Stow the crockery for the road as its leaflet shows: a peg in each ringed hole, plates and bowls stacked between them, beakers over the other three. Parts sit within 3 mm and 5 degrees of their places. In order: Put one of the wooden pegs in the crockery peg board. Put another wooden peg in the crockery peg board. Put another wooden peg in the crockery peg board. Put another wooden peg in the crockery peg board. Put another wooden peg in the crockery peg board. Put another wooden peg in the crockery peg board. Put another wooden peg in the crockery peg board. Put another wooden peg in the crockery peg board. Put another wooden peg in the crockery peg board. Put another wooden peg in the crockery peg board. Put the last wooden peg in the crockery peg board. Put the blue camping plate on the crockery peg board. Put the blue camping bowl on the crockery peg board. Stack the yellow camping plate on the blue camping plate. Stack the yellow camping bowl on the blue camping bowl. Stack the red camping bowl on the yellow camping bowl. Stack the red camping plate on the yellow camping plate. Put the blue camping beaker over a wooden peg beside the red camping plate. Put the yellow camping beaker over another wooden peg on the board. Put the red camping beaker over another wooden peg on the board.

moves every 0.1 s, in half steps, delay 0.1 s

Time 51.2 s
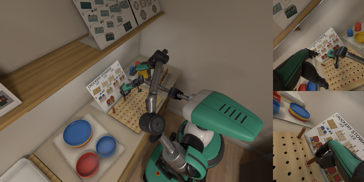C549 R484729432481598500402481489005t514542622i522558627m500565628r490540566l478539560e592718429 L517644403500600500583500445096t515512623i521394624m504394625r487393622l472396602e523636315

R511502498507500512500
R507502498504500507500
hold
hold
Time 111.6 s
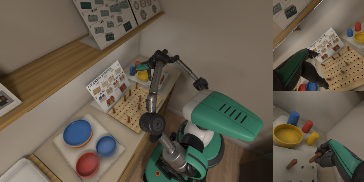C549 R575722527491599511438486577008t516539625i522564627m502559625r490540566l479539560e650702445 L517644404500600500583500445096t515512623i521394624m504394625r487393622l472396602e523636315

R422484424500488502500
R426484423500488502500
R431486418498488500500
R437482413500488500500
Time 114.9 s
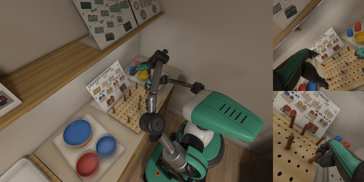C549 R537734457485599503418486556008t516538625i522564627m502559625r490540566l479539560e646713442 L517644403500600500583500445096t515512623i521394624m504394625r487393622l472396602e523636315

Rt500501500i500503501
Rt501500500i500503500m500503500
R500490500t500498500i499503500m500503500
R502458500t500493499i499504499m500506500
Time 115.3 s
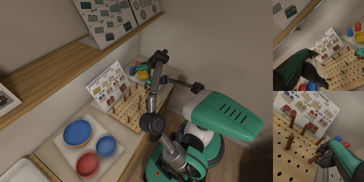C549 R537733457485599503418486556012t516536625i522566627m502561625r490540566l479539560e646713442 L517644403500600500583500445096t515512623i521394624m504394625r487393622l472396602e523636315

R509426506502498500500t499487500i500507499m501512501
R534432529502490500500t499487500i501506499m502513501
R560458551502480499500i502503499m503508500
R566482557500478498500m503501500
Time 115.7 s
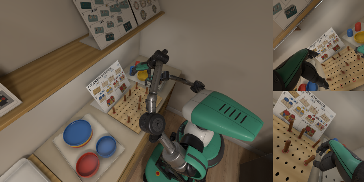C549 R540722459485599504417485553032t515526625i522573626m503572625r490540566l479539560e647708443 L517644403500600500583500445096t515512623i521394624m504394625r487393622l472396602e523636315

R560494549500480500500i501499500m502497500
R549498543502482500500e555442486
R550498547502480499500i500499500e535498484
R567502561502474499500e517556479
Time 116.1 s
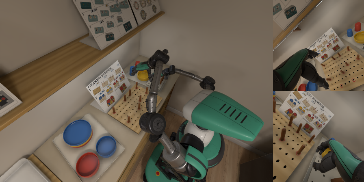C549 R552720470485599503409485540036t515522625i524573626m506572625r490540566l479539560e662694441 L517644404500600500583500444096t515512623i521394624m504394625r487393622l472396602e523636315

R584506572502470499500
R589502575502468499500
R582506569502470499500
R565514555502474499500
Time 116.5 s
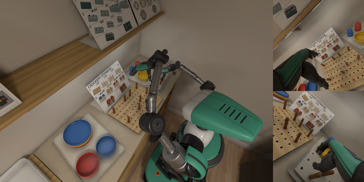C549 R567720484485599501403485520035t515522625i524572626m506572625r490540566l479539560e664705438 L517644404500600500583500445096t515512623i521394624m504394625r487393622l472396602e523636315

R543516535503482497500
R519510517
hold
hold
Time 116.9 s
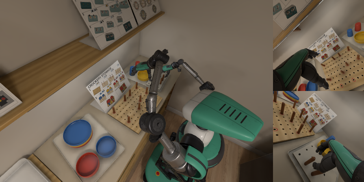C549 R577723492486599501401486506035t515522625i524572626m506572625r490540566l479539560e664706438 L517644404500600500583500445096t515512623i521394624m504394625r487393622l472396602e523636315

hold
R498528493t500506500i500494500m500495500
R494554490
R496558493t500506500i500494500m500495500
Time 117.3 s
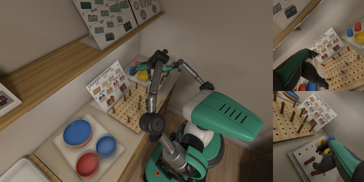C549 R577725492487599501401486507034t515523625i524571626m506571625r490540566l479539560e664707437 L517644403500600500583500445096t515512623i521394624m504394625r487393622l472396602e523636315

R499540498t500504499i500498499m500498499
R500520500t501510498i500495499m500495499r500501499l500500498
Rt500503499i500498500m500499500r500501500l499500500
R500500498t500506498i500496499m500497499r500500499l500500499
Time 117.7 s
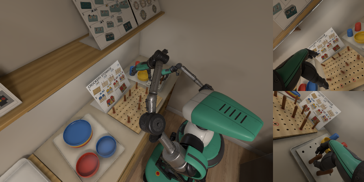C549 R577734491486599501401486507020t515530624i524565625m506565625r490540565l479539559e664712435 L517644404500600500583500445096t515512623i521394624m504394625r487393622l472396602e523636315

Rt499496501i500502501m500501501r500500501l500500501
hold
Rt500495502
hold
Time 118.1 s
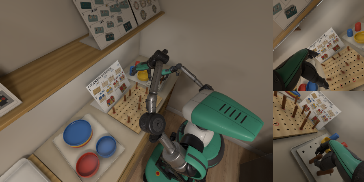C549 R577734491487599501401486507018t515531624i524564626m506565625r490540566l479539559e664712435 L517644403500600500583500445096t515512623i521394624m504394625r487393622l472396602e523636315

Rt501507500i498496500m498495500
Rt501511499i498495500m498494499
Rt501512498i498495499m498493498
Rt501513497i499493498m500492497
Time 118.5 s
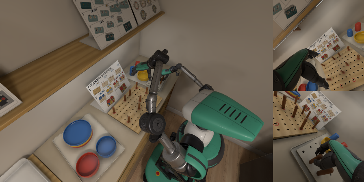C549 R577734491487599501401487507013t516534625i522562626m504562626r490540566l479539559e664712435 L517644403500600500583500445096t515512623i521394624m504394625r487393622l472396602e523636315

Rt500515496i499493498m500491496
Rt500516495
Rt499517494i500495499
Rt498518494i500494499
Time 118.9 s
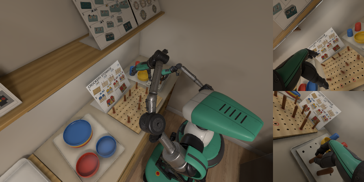C549 R577734491487599501401487507007t517538625i521558625m503562626r490540566l479539559e664712435 L517644403500600500583500445096t515512623i521394624m504394625r487393622l472396602e523636315

Rt497518494
hold
hold
hold
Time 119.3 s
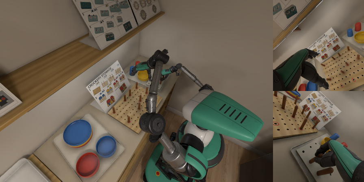C549 R577734491487599501401487507005t516540625i522557626m502564626r490540566l479539559e664712435 L517644403500600500583500445096t515512623i521394624m504394625r487393622l472396602e523636315

R500486500
R500470500
R500458500
R497458495e502478509
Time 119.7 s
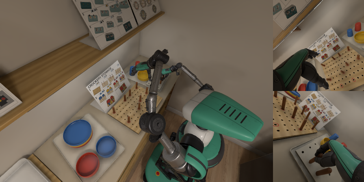C549 R577731491487599501401487507005t516541624i522556625m502565626r490540566l479539559e664711436 L517644404500600500583500445096t515512623i521394624m504394625r487393622l472396602e523636315

R485466468500494500500e503486503
R470480437500488500500e502500499
R457490415500484502500e501508496
R451496404500482502500e501510496
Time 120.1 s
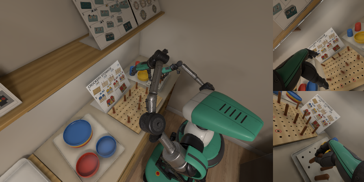C549 R573724484487599501401487503005t516541624i522556625m502565626r490540566l479539559e664708436 L517644404500600500583500445096t515512623i521394624m504394625r487393622l472396602e523636315

R448496399500480502500e498502500
R449496397500480502500
R449494397500480502500
R448496399498480500500
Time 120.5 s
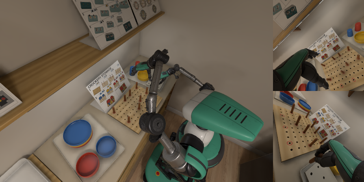C549 R563724464486599499402486489005t516541624i522556625m502565626r490540566l479539560e664709436 L517644403500600500583500445096t515512623i521394624m504394625r487393622l472396602e523636315

R448496399498480501500e485466521
R448496399500480502500e476472521
R447496397500480502500e460500519
R447492397500480502500
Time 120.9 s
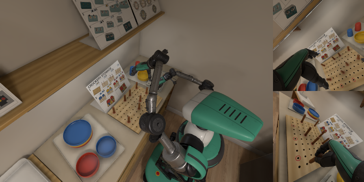C549 R553724442487599497404486475005t516541624i522556625m502565626r490540566l479539560e661703440 L517644403500600500583500445096t515512623i521394624m504394625r487393622l472396602e523636316

R447494397500480502500
R447494397500480502500
R447496397500480502500
R449496397500480502500
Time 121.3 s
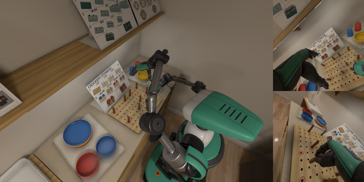C549 R542723421487599495409486462005t516541624i522556625m502565626r490540566l479539560e645711443 L517644403500600500583500445096t515512623i521394624m504394625r487393622l472396602e523636315

R449496397500482502500
R449496397500482502500
R449496397500480502500
R453500404500482500500
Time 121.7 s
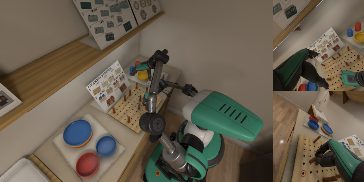C549 R531722399487599493415485450005t516541624i522556625m502565626r490540566l479539560e625719441 L517644403500600500583500445096t515512623i521394624m504394625r487393622l472396602e523636315

R466524428500488500500
R479546458500494502500
R492538482
hold
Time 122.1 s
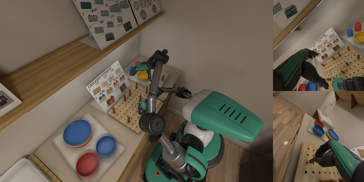C549 R523727383488599491420485442005t516541624i522556625m502565626r490540566l479539560e612723436 L517644403500600500583500445096t515512623i521394624m504394625r487393622l472396602e523636315

hold
hold
R502502500
R506506501500500498500
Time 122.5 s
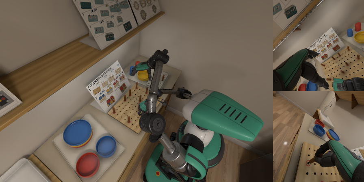C549 R523729383487599491420484442005t516541624i522556625m502565626r490540566l479539560e613724436 L517644403500600500583500445096t515512623i521394624m504394625r487393622l472396602e523636315

R504508501
R502510500
R500512500
R500514500
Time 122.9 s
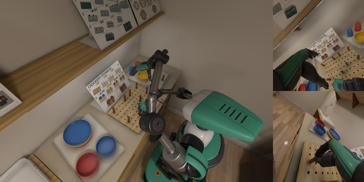C549 R524731383488599491420485442005t516541624i522556625m502565626r490540566l479539560e614724436 L517644403500600500583500445096t515512623i521394624m504394625r487393622l472396602e523636315

R500514500
R500514500
hold
hold
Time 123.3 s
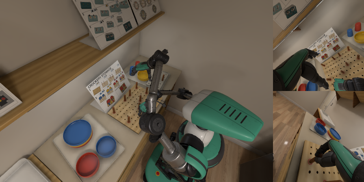C549 R524734383488599491420485442005t516541624i522556625m502565626r490540566l479539560e615725436 L517644403500600500583500445096t515512623i521394624m504394625r487393622l472396602e523636315

R500500500
hold
Rt498502499i499497499m501491497
Rt499501500i500499500m500497499
R502498500t500500499i500501500m500501500
Rt500500499i500502500m500502500
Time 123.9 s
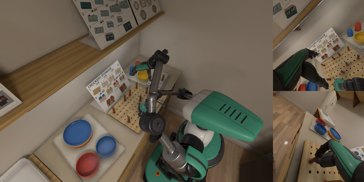C549 R524734383488599491420485442006t515539625i522556625m502564626r490540566l479539560e615725435 L517644403500600500583500445096t515512623i521394624m504394625r487393622l472396602e523636315

Rt500499499i500503500m500502500
Rt500498500i500503500m500502500
R500492498t500493500i500506500m500505499
R500458498t500487500i501511500m502510499
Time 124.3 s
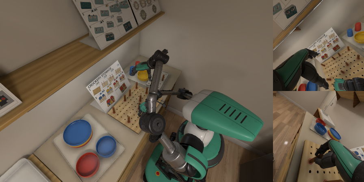C549 R524734383488599491420485442010t515538624i522558625m501567627r490540566l479539560e615725436 L517644403500600500583500445096t515512623i521394624m504394625r487393622l472396602e523636315

R501420504t500485500i501512500m503510499
R512412528500504500500m503505500
R526426554500506500500i501504500m503500500
R540458580500510500500m502497500
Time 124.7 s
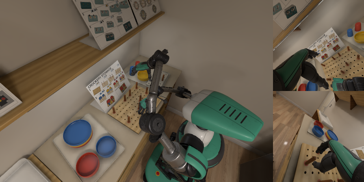C549 R525721385488599491420485442036t515524624i523571625m504577626r490540566l479539560e612720438 L517644403500600500583500445096t515512623i521394624m504394625r487393622l472396602e523636315

R551488597500512500500m501496500
R553504603500512500500m501496500
R551506605500512498500
R551504605500512498500
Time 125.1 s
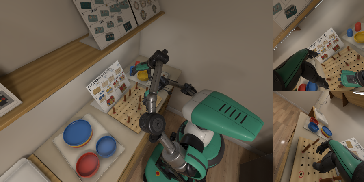C549 R534716404486599493415485449036t515522624i523572625m506573626r490540566l479539560e627716442 L517644404500600500583500445096t515512623i521394624m504394625r487393622l472396602e523636315

R551504603500514498500
R551506603500514498500
R553506603500514500500
R553506605500514500500
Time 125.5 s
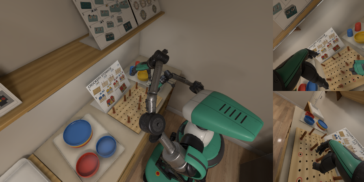C549 R545717426487599494411485457036t515522624i523572625m507572626r490540566l479539560e646710443 L517644403500600500583500445096t515512623i521394624m504394625r487393622l472396602e523636315

R553506603500512498500
R551504603500512498500
R551504603500514498500
R553506603500514498500
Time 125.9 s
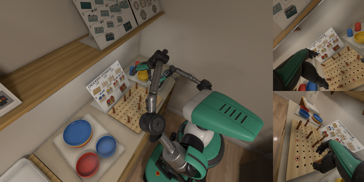C549 R556718448486599495407485465036t515522624i523572625m507572626r490540566l479539560e659704441 L517644403500600500583500445096t515512623i521394624m504394625r487393622l472396602e523636315

R554508601500512498500
R554506601500512498500
R551506603500514498500
R551506603500514498500
